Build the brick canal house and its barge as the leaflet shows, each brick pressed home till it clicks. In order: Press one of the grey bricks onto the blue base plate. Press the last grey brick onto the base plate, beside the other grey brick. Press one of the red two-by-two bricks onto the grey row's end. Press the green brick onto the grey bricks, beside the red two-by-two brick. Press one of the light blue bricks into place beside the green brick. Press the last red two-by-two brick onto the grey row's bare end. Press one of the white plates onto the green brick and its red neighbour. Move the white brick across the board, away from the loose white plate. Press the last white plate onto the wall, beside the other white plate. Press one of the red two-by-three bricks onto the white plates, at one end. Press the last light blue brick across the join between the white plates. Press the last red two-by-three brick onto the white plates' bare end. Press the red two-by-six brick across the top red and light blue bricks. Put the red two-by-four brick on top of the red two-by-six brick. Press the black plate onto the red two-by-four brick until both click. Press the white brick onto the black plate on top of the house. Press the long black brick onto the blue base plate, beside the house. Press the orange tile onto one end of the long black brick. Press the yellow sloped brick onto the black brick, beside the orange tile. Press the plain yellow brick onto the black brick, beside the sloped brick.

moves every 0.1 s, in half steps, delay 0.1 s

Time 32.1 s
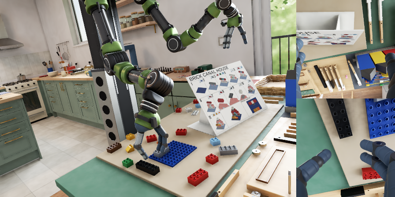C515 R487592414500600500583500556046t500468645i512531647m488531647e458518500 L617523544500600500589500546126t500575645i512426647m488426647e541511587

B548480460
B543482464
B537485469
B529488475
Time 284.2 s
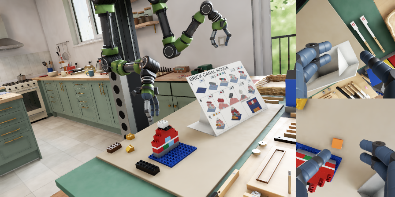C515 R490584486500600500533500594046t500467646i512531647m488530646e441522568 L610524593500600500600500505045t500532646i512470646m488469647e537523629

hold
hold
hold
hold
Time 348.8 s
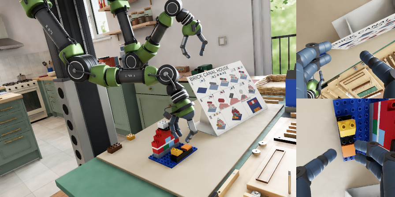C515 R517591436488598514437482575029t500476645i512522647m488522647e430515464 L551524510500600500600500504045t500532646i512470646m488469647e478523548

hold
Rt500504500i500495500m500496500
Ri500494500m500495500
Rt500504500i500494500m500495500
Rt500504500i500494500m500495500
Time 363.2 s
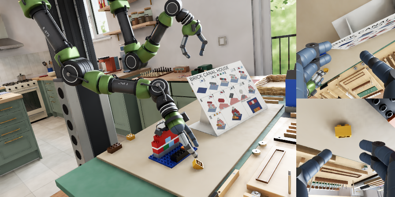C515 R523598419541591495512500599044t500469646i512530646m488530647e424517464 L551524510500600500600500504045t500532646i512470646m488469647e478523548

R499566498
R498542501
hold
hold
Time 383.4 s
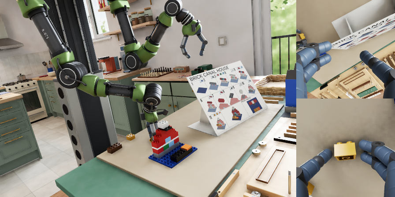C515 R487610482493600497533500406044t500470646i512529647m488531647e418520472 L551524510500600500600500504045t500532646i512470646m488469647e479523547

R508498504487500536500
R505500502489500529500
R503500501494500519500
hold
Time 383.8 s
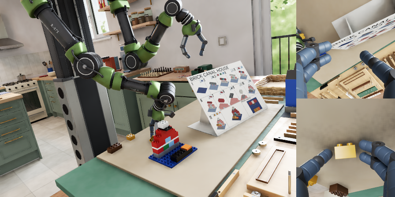C515 R488610483470595489533500406043t500470646i512529646m488530647e436513473 L551524510500600500600500504045t500532646i512470646m488469647e478523547

Ri500501501
hold
hold
R494502502t500506500i500496501m500494500
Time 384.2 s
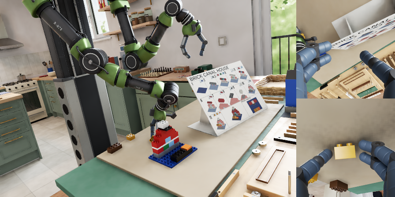C515 R489610483466593488533500406043t500470646i512529646m488530647e441510474 L551524510500600500600500504045t500532646i512470646m488469647e478523547

hold
Rt500506500i500495500m500494500
Rt500506500i500494500m500494500
Rt500506500m500494500
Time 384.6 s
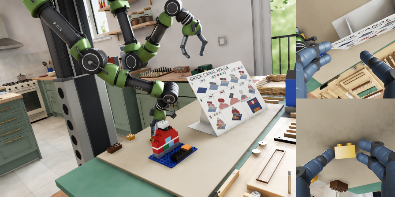C515 R489609483467593488533500406034t500475646i512529647m488524647e440511474 L551524510500600500600500504045t500532646i512470646m488469647e478523547

Rt500501500m500499500
Ri500493499
Rm500499499
hold
Rt500503499i500497499m500497499
Rt500506498i500495499m500495499
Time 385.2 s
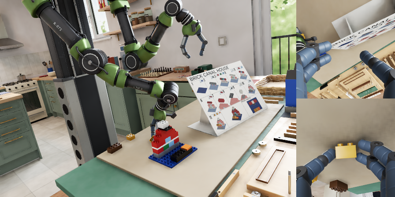C515 R489609483467593488533499406032t500477646i512528647m488523647e440511474 L551524510500600500600500504045t500532646i512470646m488469647e478523547

Rt500510497i500492498m500492498
Ri500491498m500491498
R494502502m500490497
hold
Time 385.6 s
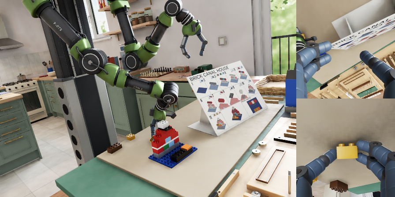C515 R488610483467593488533500406028t500480645i512525646m488523647e440511474 L551524510500600500600500504045t500532646i512470646m488469647e478523547

R494500502i500495499
R494498502
hold
hold
R498496501t500505499i500498500m500492498
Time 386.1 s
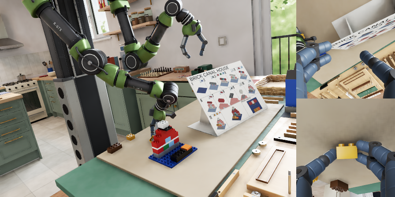C515 R488610483467593488533500406027t500480645i512525646m488523647e440511474 L551524510500600500600500504045t500532646i512470646m488469647e478523547

hold
hold
hold
R497496499500500494500
R495492498504502488500
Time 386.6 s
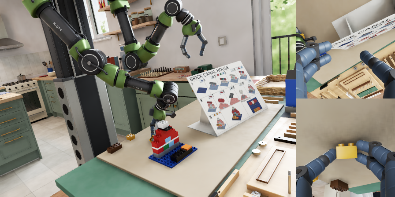C515 R488609483467594488533500406028t500479645i512525646m488523647e439511474 L551524510500600500600500504045t500532646i512470646m488469647e478523547

R493486498507502478500
R493482498510502469500
R491482499512500462500
R490484497513500459500t500507498i500497499
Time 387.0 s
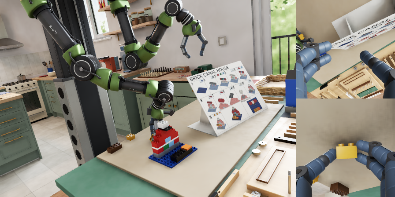C515 R488607483477597492533500405028t500479645i512525646m488523647e428516473 L551524510500600500600500504045t500532646i512470646m488469647e478523547

R490486497515500457500t500506498i500498499
R490486497515500457500
R492490496515500457500
R493494498515500457500
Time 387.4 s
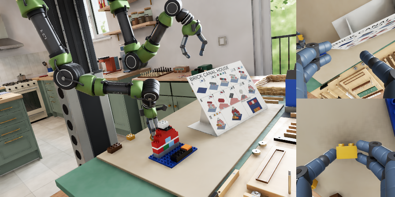C515 R487605483502600501532500405028t500479645i512525646m488523647e410522473 L551524510500600500600500504045t500532646i512470646m488469647e479523547

R493498498515500457500
R491500499515500457500
R491500499515500457500
R493502498515500457500
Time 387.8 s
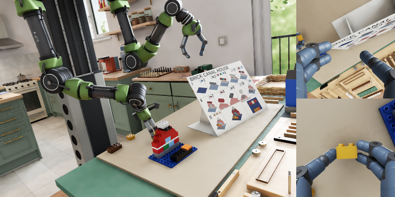C515 R487604482528595510533500405028t500479645i512525646m488523647e396523474 L551524510500600500600500504045t500532646i512470646m488469647e479523547

R493502498514500455500
R493502498514500455500
R493504498514500455500
R493504498515500457500
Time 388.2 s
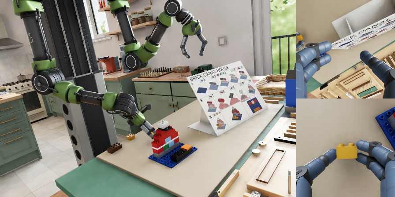C515 R487604482552583518533500405028t500479645i512525646m488523647e387523476 L551524510500600500600500504045t500532646i512470646m488469647e479523547

R495504498515500457500
R493506498515500457500
R496506499515500457500
R496508499514500455500
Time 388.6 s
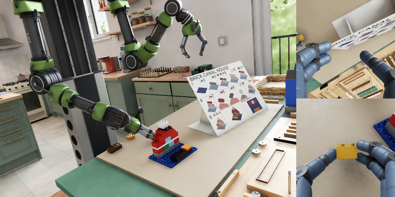C515 R486605482572565525533500406028t500479645i512525646m488523647e384523478 L551524510500600500600500504045t500532646i512470646m488469647e479523547

R496510499514500455500
R496512499515500457500
R496510499514500461500
R497508499512500468500
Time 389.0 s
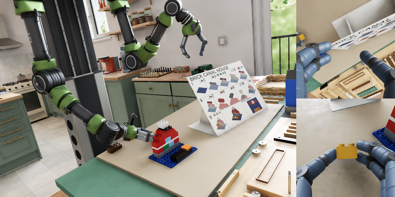C515 R486606482586541530533500406028t500479645i512525646m488523647e388523476 L551524510500600500600500504045t500532646i512470646m488469647e479523547

R498506501507500476500
R500504500504500486500
R498502501502500493500
hold
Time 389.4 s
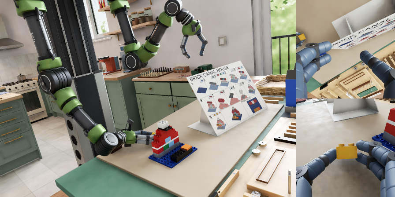C515 R486607482592525531532500405028t500479645i512525646m488523647e397523472 L551524510500600500600500504045t500532646i512470646m488469647e479523547

hold
hold
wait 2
R501500502
hold
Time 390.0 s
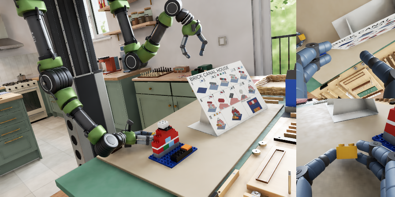C515 R486607482592524532533500405028t500479645i512525646m488523647e398523472 L551524510500600500600500504045t500532646i512470646m488469647e479523547

hold
hold
R498502501
R498504501t500504499i500499500m500494498
R498504501t500503499
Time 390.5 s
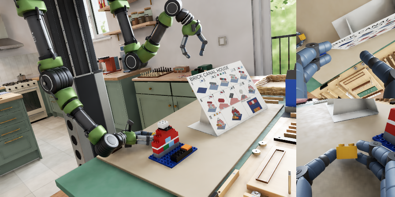C515 R486608482592524532533500405028t500479645i512525646m488523647e398523471 L551524510500600500600500504045t500532646i512470646m488469647e479523547

R496504501i500500501
R494504500t500503499m500495499
R493504498
R493504498t500503499i500498499
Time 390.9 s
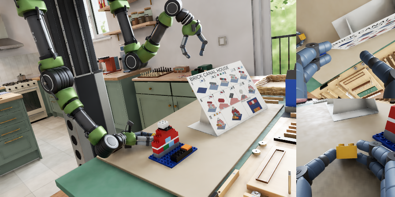C515 R486609482592524532532500405029t500479645i512526647m488523647e399523471 L551524510500600500600500504045t500532646i512470646m488469647e479523547

R494502500
hold
R496500499
hold
